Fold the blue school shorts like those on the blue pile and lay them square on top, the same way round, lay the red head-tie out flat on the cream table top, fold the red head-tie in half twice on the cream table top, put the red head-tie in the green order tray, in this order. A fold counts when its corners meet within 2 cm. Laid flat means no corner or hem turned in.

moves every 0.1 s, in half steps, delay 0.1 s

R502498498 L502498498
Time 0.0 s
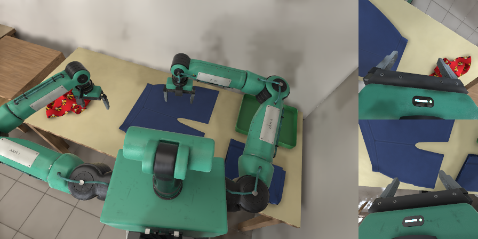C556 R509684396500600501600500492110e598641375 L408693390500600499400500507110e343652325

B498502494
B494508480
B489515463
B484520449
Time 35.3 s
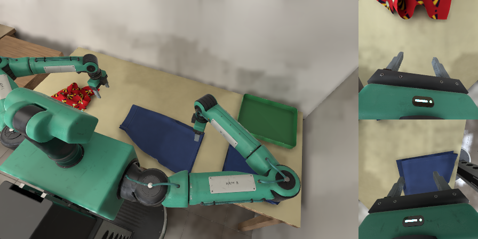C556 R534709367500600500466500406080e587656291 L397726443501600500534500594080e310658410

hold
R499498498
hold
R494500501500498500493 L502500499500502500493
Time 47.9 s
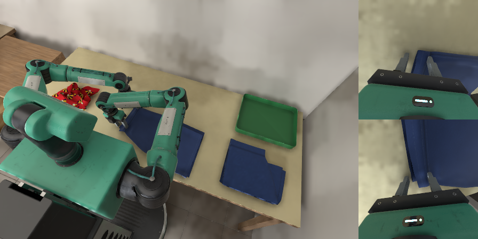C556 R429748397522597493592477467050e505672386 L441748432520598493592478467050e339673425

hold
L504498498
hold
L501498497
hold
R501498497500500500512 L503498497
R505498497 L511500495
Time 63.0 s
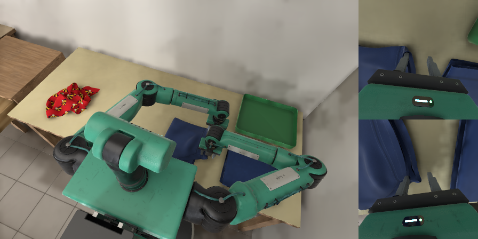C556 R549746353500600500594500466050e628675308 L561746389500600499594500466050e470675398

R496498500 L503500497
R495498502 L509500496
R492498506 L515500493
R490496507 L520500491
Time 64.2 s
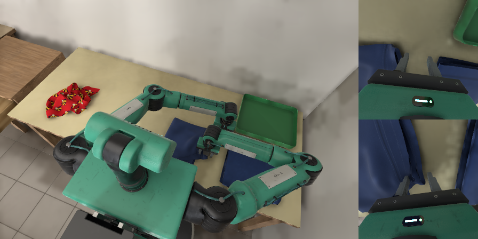C556 R547748355500600500594500466050e626677311 L570745386499600499594500466050e478676392

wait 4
R499500498
hold
R497500499
R497500499
R497502499
hold
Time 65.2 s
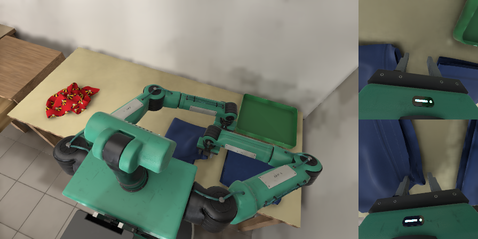C556 R547748355500600500594500466050e626677311 L570745386500600499594500466050e478676392

hold
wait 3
R500498496
R505500491
R508500488
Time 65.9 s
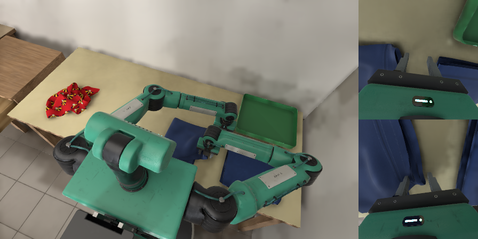C556 R547748355500600500594500466050e626677311 L570745386500600499594500466050e478676392

R509500487
R509500487
R508500488
R508500488
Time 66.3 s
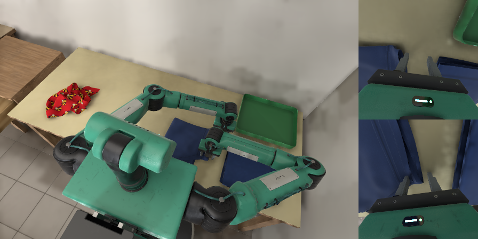C556 R550749353500600500594500466050e628677307 L570745386500600499594500466050e478676392

R509500487
R508500490
hold
hold
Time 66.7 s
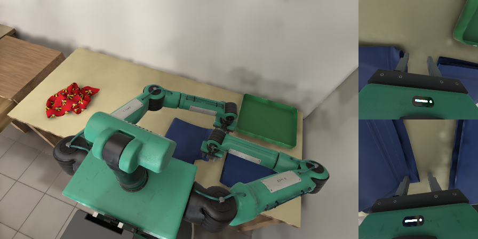C556 R552749350500600500594500466050e629677304 L570745386500600499594500466050e478676392

hold
hold
R497480497500506500515 L497482499500500500515
R494460496500516500500 L496466500
R491450495501526497500 L492456501e494474507
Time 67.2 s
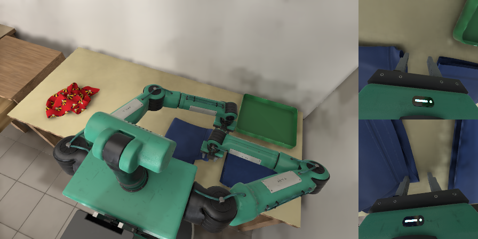C556 R552747350500600500593500464051e629676304 L570744386499600499594500466061e478675392

R490448493501532497500 L488454503e489472509
R487456495501534497500 L485462505499500498500
R486468493500534496500 L485472505500500496500
R481474493500534496500 L481478506
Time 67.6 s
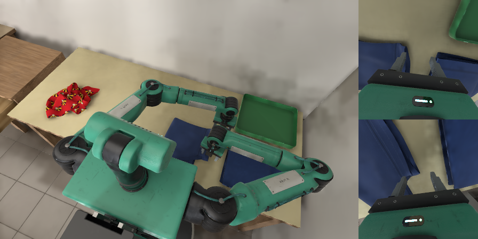C556 R550737349501600501583499444065e630673305 L569735387500600499594500466065e476670395

R479476492500536496500 L478480505498500496500
R478478490503536497500 L476482506
R475480489503534497500 L475482507498500496500
R474482490500534496500 L473482508498500496500
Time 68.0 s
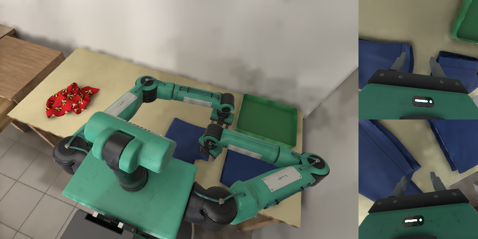C556 R547733348504600500568498426065e628672309 L565731388503600499594497466065e470668399

R472482491500534496500e482492539 L471484509498500496500
R472484491502534495500 L469486509498500496500
R470484492503534497500 L469486509498500496500
R467484491501534497500 L469486509498500496500e470490516
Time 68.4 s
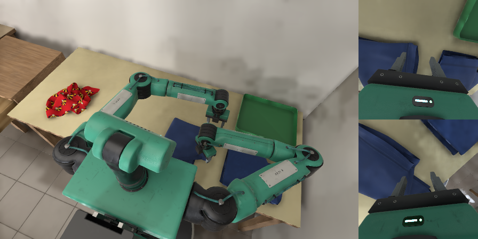C556 R541729346507600500543497410065e624671317 L559728390506600498594494466065e463667403

R467486491500534496500 L467488510498500496500e464492516
R468488492502536495500 L466490511
R466490493502536495500 L466490511498500496500
R466492493503534497500 L465490509
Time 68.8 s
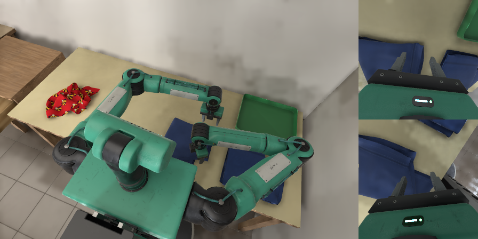C556 R535726344509600499522497402065e619671327 L553726392508600497594491466065e455666407

R467490495503534497500 L466492511500498496500
R467492495500536496500 L466492511500500496500
R466494498500536496500 L465494509498500496500
R466494498502534495500 L467496508498500496500
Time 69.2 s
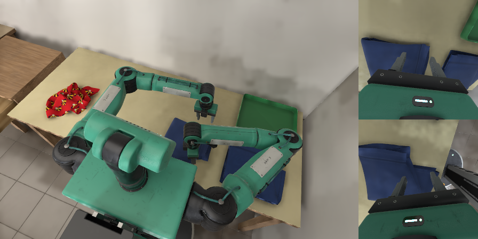C556 R528725343512599498492499400065e612672336 L545724396511599497594488467065e446666410

R468496497503534497500e472480535 L467496510498500496500
R471496500503534497500e473464532 L469496509
R472496502503534497500e471476528 L471496509498500496500
R473498503503534497500 L471498509
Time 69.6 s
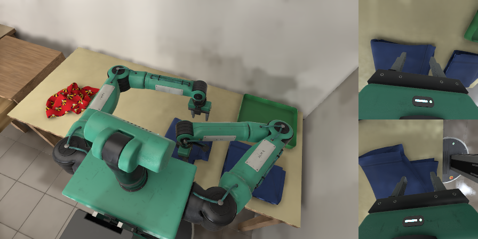C556 R522724343514599496469500405065e605669344 L539724398514599496593486467065e438666412

R471500504505534496500 L472500506498500496500
R471500504506534493500 L472500506498500496500
R473498503507534492500 L471498509498500496500
R474498505508534494500e468478526 L473500508
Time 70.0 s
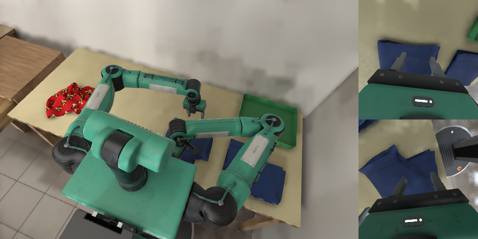C556 R515724344516598495443505418065e598668350 L533724400517598494593483467065e430667413

R472500506508534494500e466460526 L472500506498500496500e467498504
R471500504506532495500e465472525 L472500506e464500503
R471500504506532495500 L472498506498500496500
R472502506506534495500 L474502505498500496500
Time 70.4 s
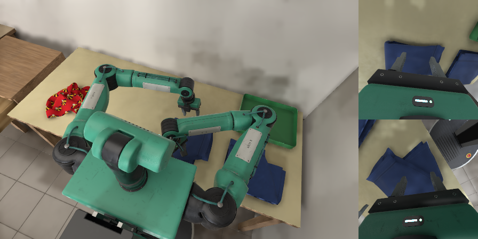C556 R509724346520598495424512436065e590663357 L526724402519598493592480467065e423667414

R472502506506534495500 L472502506
R471502504508534494500 L472502506499500498500
R471502504508534494500 L474502505500500496500
R470504507506532495500 L473504503500500496500
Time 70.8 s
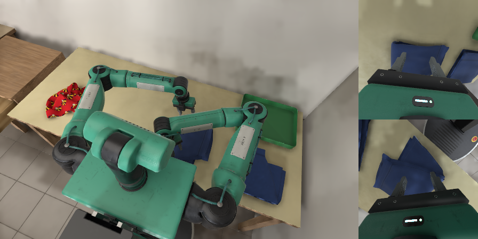C556 R503725347522597495411518458065e582663361 L521725404521597492592477467065e416669414

R470504507506532495500 L473504503498500496500
R470504507508534494500 L474506505498500496500
R470506507508534494500 L474506505
R470506507506534495500 L474506505498500496500
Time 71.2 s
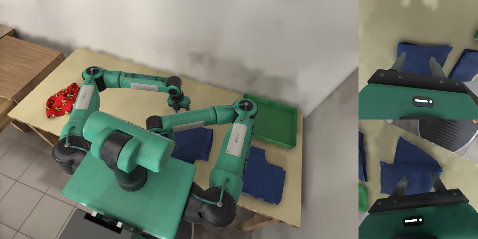C556 R497726349525597494404524483065e573664365 L515726405524597492591474468065e408671413

R470508507506534495500 L474506505
R470508507506534495500 L473506503498500496500
R470508507506532495500e466482511 L473508503e469504494
R475508507506528495500e466464511 L476508504499500498500e473504494
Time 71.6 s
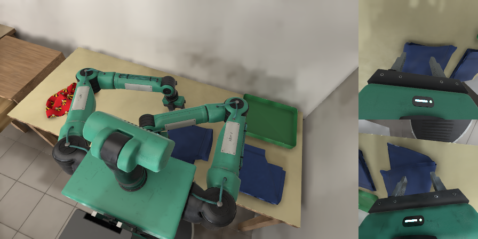C556 R490728351527596491404528510065e566665368 L509728406527596490590471468065e401672412

R476508506506526495500e471474509 L481506502499500498500e476502495
R482506504505520498500 L485506500499500498500
R488504503504514498500 L491502500
L497500499
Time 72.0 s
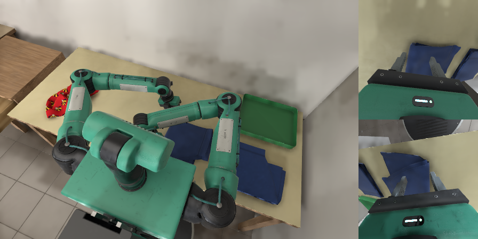C556 R485730353529595490409531529065e558660370 L504730408529595490590470468065e395673411

hold
hold
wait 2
R503498497 L503500497
hold
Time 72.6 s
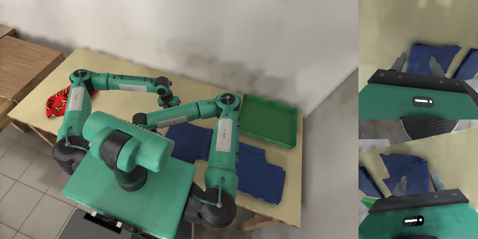C556 R484730353529595490410531532065e558661370 L504730408529595490590470468065e395673411

hold
hold
R503506501501500502493 L502504495502500499493
R505514502 L505512491
